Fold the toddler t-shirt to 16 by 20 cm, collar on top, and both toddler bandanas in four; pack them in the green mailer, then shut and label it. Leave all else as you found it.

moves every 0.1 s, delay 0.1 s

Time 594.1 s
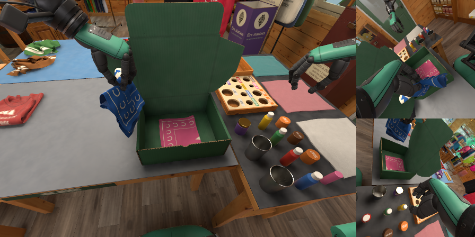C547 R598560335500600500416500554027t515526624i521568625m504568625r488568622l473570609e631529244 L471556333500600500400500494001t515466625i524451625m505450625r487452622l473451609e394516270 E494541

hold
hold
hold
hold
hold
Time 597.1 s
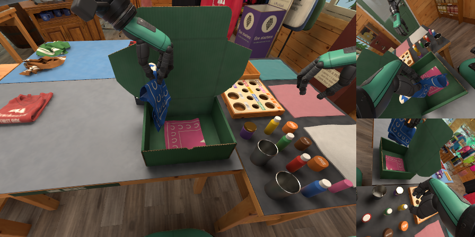C547 R598560334500600500416500555027t515526624i521568625m504568625r488568622l473570609e631529243 L493551337499600500400499491001t515466625i524451625m505450625r487452622l473451609e408511282 E494541

L529498505501499499500
L530499505
L531501505
L533502505
L535503506e529498512
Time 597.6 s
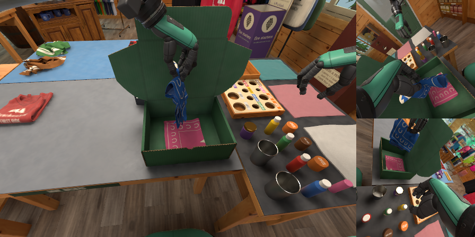C547 R598560334500600500416500555027t515526624i521568625m504568625r488568622l473570609e631529243 L509552339500600500400500491001t515466625i524451625m505450625r487452622l473451609e420511288 E494541

L535504506e530496511
L534505506
L532506505
L530508504
L527512504
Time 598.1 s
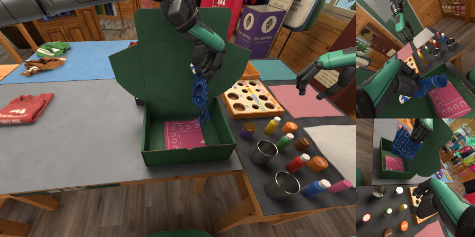C547 R598560334500600500416500555027t515526624i521568625m504568625r488568622l473570609e631529243 L527556343500600500400500491001t515466625i524451625m505450625r487452622l473451609e435512293 E494541

L524520503
L522527503e520509505
L515533502500500500500
L508534501
L501535500
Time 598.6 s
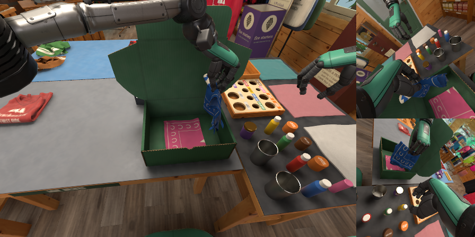C547 R598560334500600500416500555027t515526624i521568625m504568625r488568622l473570609e631529243 L535570343500600500400500491001t515466625i524451625m505450625r487452622l473451609e443517295 E494541

L498535499
L494533499
L490529499e492511501
L484526499e485509499
L479523498e481508498
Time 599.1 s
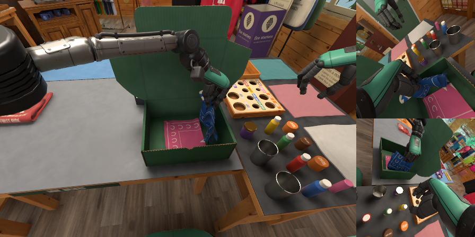C547 R598560334500600500416500555027t515526624i521568625m504568625r488568622l473570609e631529243 L532584343500600500400500491001t515466625i524451625m505450625r487452622l473451609e439524295 E494541

L474522497e477508497
L472520497
L472521497
L474520498
L477520498
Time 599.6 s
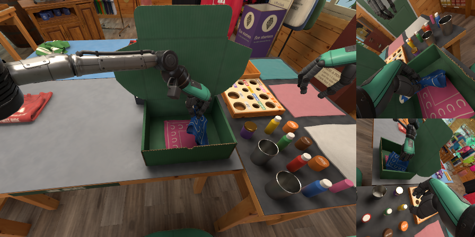C547 R598559334500600500416500555027t515526624i521568625m504568625r488568622l473570609e631529243 L518594342500600500400500491001t515466625i524451625m505450625r487452622l473451609e428528293 E494541

L479520497
L480519498
L481519498e488506495
L482518498
L483517498
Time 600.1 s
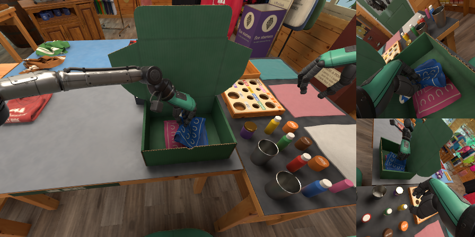C547 R598560334500600500416500555027t515526624i521568625m504568625r488568622l473570609e631529243 L507605341500600500400500491001t515466625i524451625m505450625r487452622l473451609e421533291 E494541

L484517498
L485515499
L486514499
L487513499
L489512499
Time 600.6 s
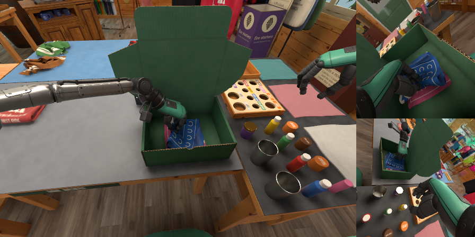C547 R598560334500600500416500555027t515526624i521568625m504568625r488568622l473570609e631529243 L501612340500600500400500491001t515466625i524451625m505450625r487452622l473451609e417537289 E494541

L491510498
L494506499
hold
hold
hold
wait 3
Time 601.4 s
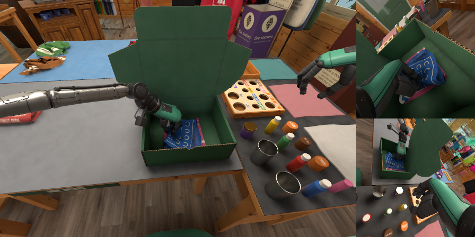C547 R598560334500600500416500555027t515526624i521568625m504568625r488568622l473570609e631529243 L498615340500600500400500491001t515466625i524451625m505450625r487452622l473451609e415539288 E494541

L501499500
hold
L500499500
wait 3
L501502500500500502500
L502504500500500503500
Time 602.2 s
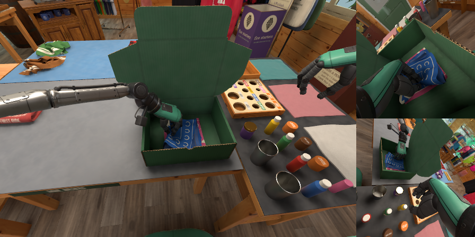C547 R598560334500600500416500555027t515526624i521568625m504568625r488568622l473570609e631529243 L499615340499600500400499491001t515466625i524451625m505450625r487452622l473451609e416539288 E494541

L503504500500500504500
L502504500500500503500
L501502500500500502500
hold
hold
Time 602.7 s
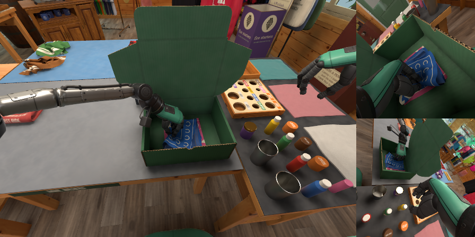C547 R598560334500600500416500555027t515526624i521568625m504568625r488568622l473570609e631529243 L499617340495600500401495491001t515466625i524451625m505450625r487452622l473451609e418538289 E494541

hold
Lt502479493i496509496m500503498r500499500l499498500e502495502
L499499500500500501500t501492497i497499500m499494500r500492500l498489501
Lt500506499i498485501m499487500r499483500l499482501
L499499499499500502500t500512500i500481501m500483500r500481499l500480500
L499500499t500514501i499480500m500485500r501487499l501488499
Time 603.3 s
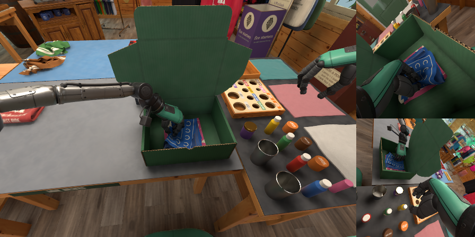C547 R598560334500600500416500555027t515526624i521568625m504568625r488568622l473570609e631529243 L499617340493600499401493491023t515472624i522435627m504435625r487434622l472432610e419536290 E494541

L498500500t500508500i499490499m500492500r501492499l501493499
L498500500500500501500t500502500i499498499
hold
L499499499500500502500
hold
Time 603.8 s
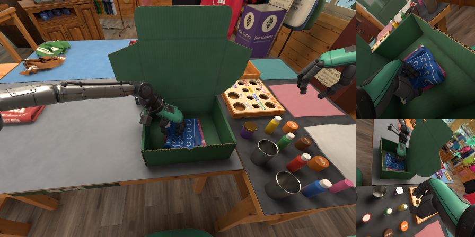C547 R598560334500600500416500555027t515526624i521568625m504568625r488568622l473570609e631529243 L498617340491600499401491491032t515477624i521430625m504430625r487429621l472427609e419536290 E494541

L499499500
L498498500500500501500
L499493500
L500486500500500499500
L501479500
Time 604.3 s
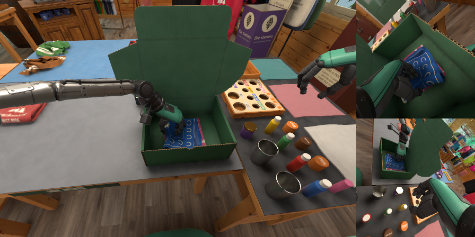C547 R598560334500600500416500555027t515526624i521568625m504568625r488568622l473570609e631529243 L498614340490600499401490491032t515477624i521430625m504430625r487429621l472427609e418534290 E494541

L500474500500500498500
L500471499500499498500
L499469500501497497500
L499467498501496497500e490483495
L497466498500495497500e490481494
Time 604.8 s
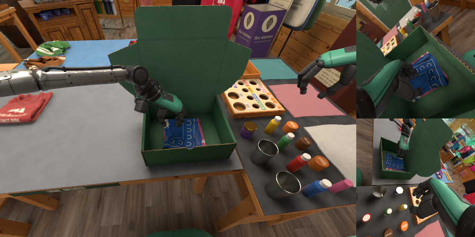C547 R598560334500600500416500555027t515526624i521568625m504568625r488568622l473570609e631529243 L498598339495600500401495487032t515477624i521430625m504430625r487429621l472427609e414528288 E494541

L496467497500495498500
L495468497500495498500
L495471496500496498500
L495473496500496498500
L495477496500496498500
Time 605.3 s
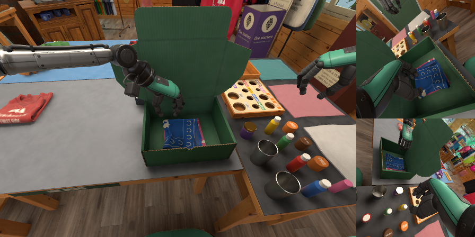C547 R598560334500600500416500555027t515526624i521568625m504568625r488568622l473570609e631529243 L495585338498600500402498479032t515477624i521430625m504430625r487429621l472427609e408521284 E494541

L495481497500497498500
L497490497e496493496
L499496499
hold
hold
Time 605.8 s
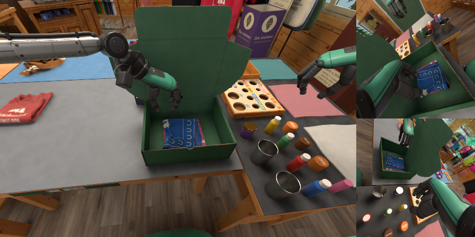C547 R598560334500600500416500555027t515526624i521568625m504568625r488568622l473570609e631529243 L494579337500600500403500477032t515477624i521430625m504430625r487429621l472427609e406518282 E494541

hold
B500501500
B501507500
B502515500
B502525500
B503533500
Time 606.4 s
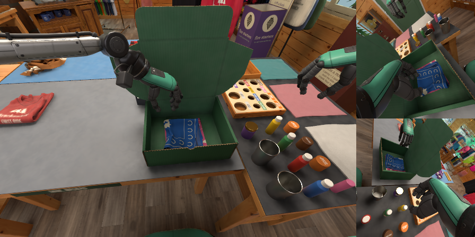C547 R598560334499600500416499555027t515526624i521568625m504568625r488568622l473570609e628529243 L494579337500600500403500477032t515477624i521430625m504430625r487429621l472427609e403518282 E494541

B504541500
B505548500
B505554500
B505560500
B506565500
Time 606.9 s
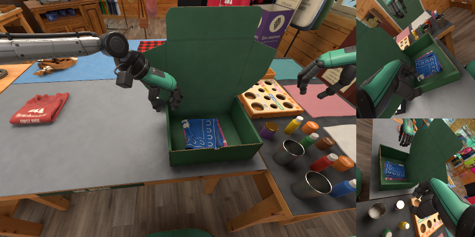C547 R598560334499600500416499555027t515526624i521568625m504568625r488568622l473570609e630529243 L494579337500600500403500477032t515477624i521430625m504430625r487429621l472427609e405518282 E494541

B506570500
B507573500
B507575501
B508576500
B507576500
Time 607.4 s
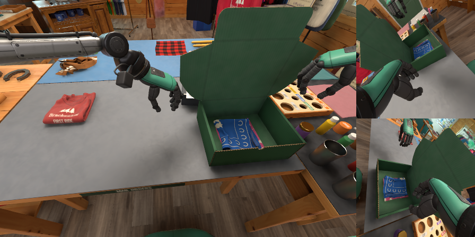C547 R598560334500600500416500555027t515526624i521568625m504568625r488568622l473570609e631529243 L494579337500600500403500477032t515477624i521430625m504430625r487429621l472427609e406518282 E494541

B507575500
B507573501
B507570500
B506566500
B505560500
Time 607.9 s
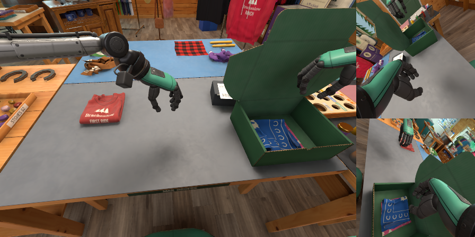C547 R598560334500600500416500555027t515526624i521568625m504568625r488568622l473570609e631529243 L494580337500600500403500477032t515477624i521430625m504430625r487429621l472427609e406518282 E494541

B505555500
B505548500
B504541500
B503533500
B502525500
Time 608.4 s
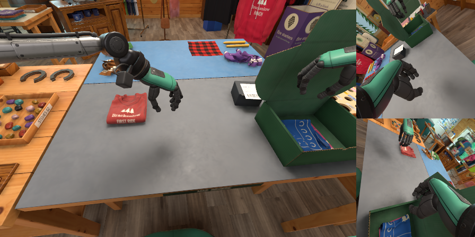C547 R599560334500600500416500555027t515526624i521568625m504568625r488568622l473570609e632529243 L494580337500600500403500477032t515477624i521430625m504430625r487429621l472427609e407518281 E494541

B502516500
B501507500
hold
hold
hold
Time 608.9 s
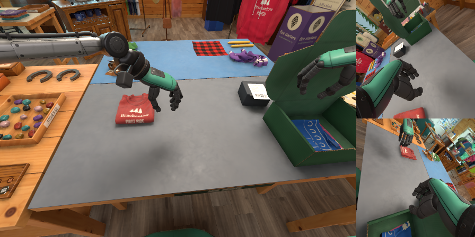C547 R598560334500600500416500555027t515526624i521568625m504568625r488568622l473570609e631529243 L494580337500600500403500477032t515477624i521430625m504430625r487429621l472427609e406518282 E494541

hold
hold
E506499
E523498
E542496
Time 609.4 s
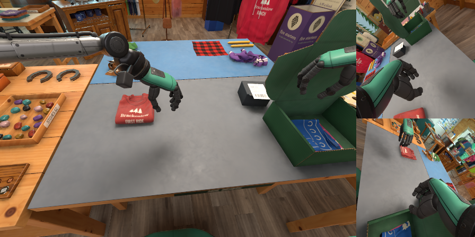C547 R601560332500600500417500556027t515526624i521568625m504568625r488568622l473570609e631529240 L497580337500600500402500479032t515477624i521430625m504430625r487429621l472427609e407518284 E496541

E550495
hold
hold
hold
hold
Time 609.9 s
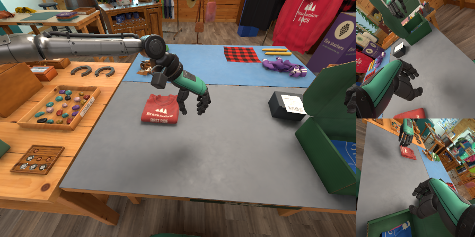C546 R617560314500600500428500570027t515526624i521568625m504568625r488568622l473570609e631529218 L515580337500600500400500496032t515477624i521430625m504430625r487429621l472427609e418518299 E505540

hold
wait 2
R494500501500501500500t500496500i500504500m500504500r500504500l500504500 L492498499500499500500t500503500i500497500m500497500r500498500l500497500
R487501502500503500500t500490500i500509500m500509500r500509500l500510500 L484496499500497500500t500508500i500491500m500491500r500492500l500491500
R481501502500504500500t500486500i500514500m500514500r500513500l500513500 L477495499500495500500t500514500i500486500m500486500r500487500l500488500
R478501503500504500500t500488500i500512500m500512500r500512500 L474494499500495500500t500511500l501492500
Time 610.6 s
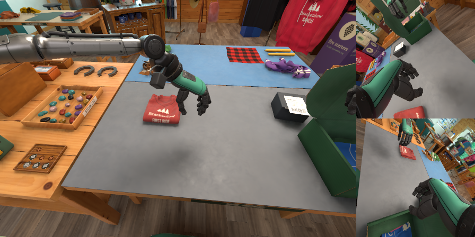C546 R614561314500600500430500572039t515520624i521574626m504574625r487574622l472577609e631529217 L511579336500600500400500493043t515482624i521424626m504424625r487424621l472421610e413518297 E506540

R476502504500504500500i500507500 L471494499500495500500l501495500
R474503505500505500500l500503500 L469494499500494500500l500497500e476495483
R471504506500506500500 L467494499500493500500
R468504506500506500500 L466493499500493500500
R465505507500506500500 L464493498499493501500
